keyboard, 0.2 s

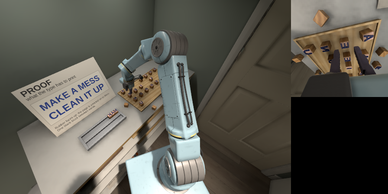R -104 576 552, 0 100 -1, -75 0 67, 34. Head -18 49. Camera 645, 0 75 66, 100 0 0

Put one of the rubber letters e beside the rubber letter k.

> f6 q1
